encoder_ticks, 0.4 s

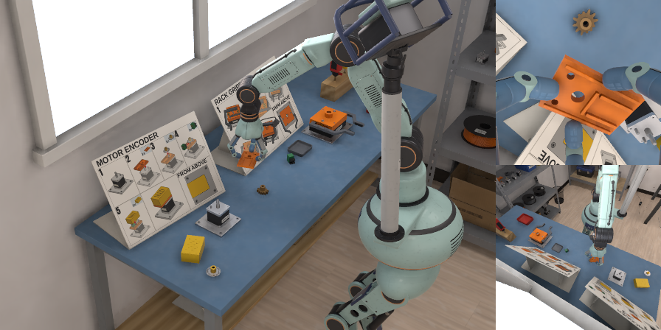R joints -21 20 102 -4 52 -86, 442 164 156, -1 -1 -100, -32 95 -1, 48, tips 0 -27 136, 32 13 138, -32 13 139. Torso joints 283. Base. Camera -603 1759 1479, 45 -68 -58, -83 -56 1
1814,2277,3208,2002,2638,1070,48,0,-27,136,32,13,138,-32,13,139,283,0,0,2048

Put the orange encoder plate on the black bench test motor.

1695,2350,3107,1997,2673,770,33,0,-27,136,19,11,134,-19,11,134,283,0,0,2048
